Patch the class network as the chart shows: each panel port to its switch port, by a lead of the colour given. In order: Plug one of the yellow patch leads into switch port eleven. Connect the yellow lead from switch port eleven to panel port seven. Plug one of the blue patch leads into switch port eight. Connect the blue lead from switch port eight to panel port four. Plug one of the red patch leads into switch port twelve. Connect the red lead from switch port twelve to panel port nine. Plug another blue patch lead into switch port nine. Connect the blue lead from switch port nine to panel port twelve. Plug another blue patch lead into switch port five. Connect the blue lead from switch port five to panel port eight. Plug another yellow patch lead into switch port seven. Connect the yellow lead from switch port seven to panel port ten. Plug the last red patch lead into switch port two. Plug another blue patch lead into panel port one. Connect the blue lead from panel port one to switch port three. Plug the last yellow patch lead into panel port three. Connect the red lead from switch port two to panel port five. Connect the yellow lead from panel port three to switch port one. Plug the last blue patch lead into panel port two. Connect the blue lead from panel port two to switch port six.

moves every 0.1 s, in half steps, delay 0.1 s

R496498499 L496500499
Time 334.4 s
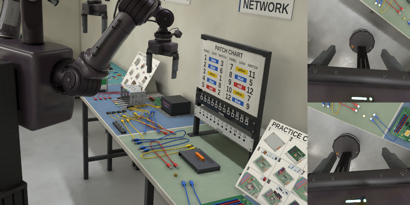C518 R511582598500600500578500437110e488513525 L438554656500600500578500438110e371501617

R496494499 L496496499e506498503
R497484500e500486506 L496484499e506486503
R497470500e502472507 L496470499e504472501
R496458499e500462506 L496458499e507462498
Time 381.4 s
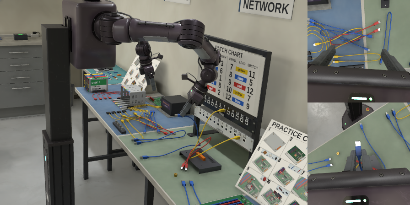C518 R539637639452587506513500599013e534539581 L503636740524597506525500403110e435537779

R510508501500538500500
R509508502500538500500
R507508501500538500500
R507508501500538500500
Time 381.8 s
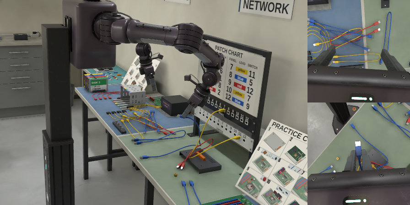C518 R541639639455587520541500591013e530543573 L503636740524597506525500403110e435537779

R509506502501538499500
R509506502501538499500
R509508502500538500500
R510506504500538500500
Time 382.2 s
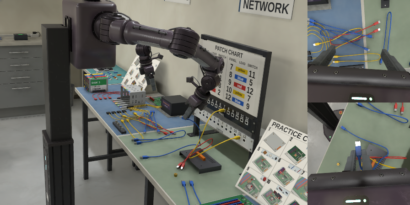C518 R544641640463587532566500575013e526546565 L503636740524597506525500403110e435537779

R509506502500538500500
R509508502500538500500
R509508502500538500500
R509506502500538497500
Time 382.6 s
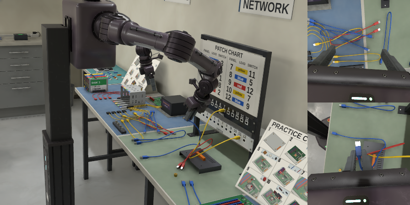C518 R546643640474587541585501552013e522548559 L503636740524597506525500403110e435537779

R506506503500538497500
R509506502500538500500
R509508502500538500500
R507506504500538500500
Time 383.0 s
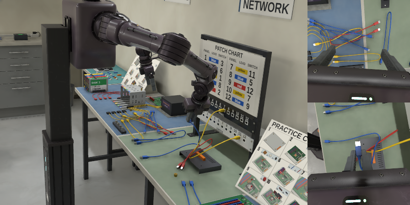C518 R549645641488588547597500525013e517549554 L503636740524597506525500403110e435537779

R507506504500538500500
R509508502501538499500
R509506502501536499500
R509506502500538500500
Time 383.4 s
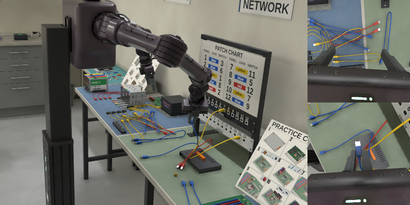C518 R551647642502587549600500496013e514550551 L503636740524597506525500403110e435537779

R509506502500538500500
R509506502500538500500
R506504503500538500500
R507498501500538497500
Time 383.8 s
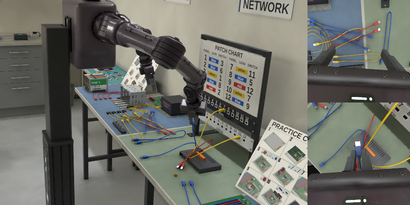C518 R553648642516587546594501467013e513551550 L503636740524597506525500403110e435537779

R507492498500536497500
R507490495500536500500e504498504
R505490494500538500500e507496507
R507488495500538500500
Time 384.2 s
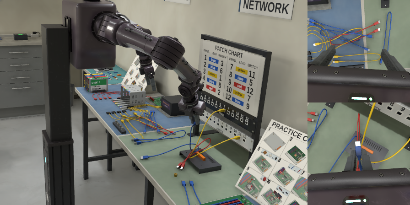C518 R555647641529587540581500441013e513551550 L503636740523597506525500403110e435537779

R505488494500538500500
R504488496500538500500
R507488495500538500500
R507490495500536500500
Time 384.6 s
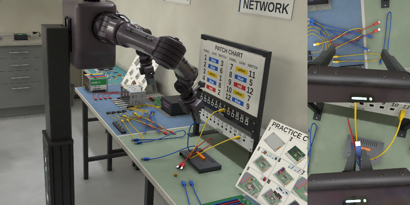C518 R557644640539587530560501420013e514551552 L503636740524597506525500403110e435537779

R511492497499534499500
R520504505499528499500
R533516511500518500500
R545528519500508500500
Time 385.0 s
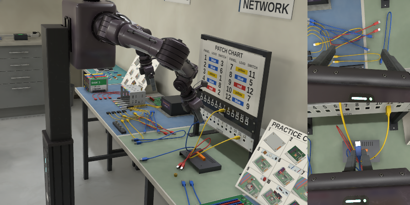C518 R562645641544587521542500409013e519554557 L503636740524597506525500403110e435537779

R552536523
R555538526e531518550
R556536524
R553532524
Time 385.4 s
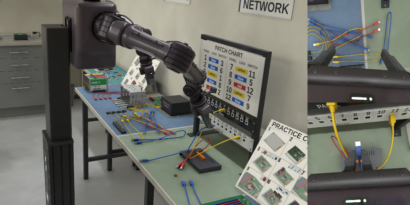C518 R575654647545587520541500409013e525558567 L504636740524597506525500403110e435537779

R546528521
R539516517
R530508514
R520502510
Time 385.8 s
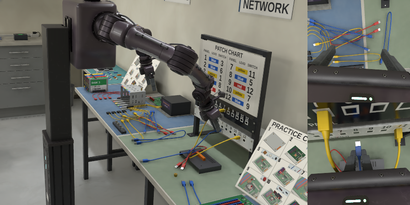C518 R585659651545587520541500409013e528562574 L503636740524597506525500403110e435537779

R512498505
hold
hold
R499498499
hold
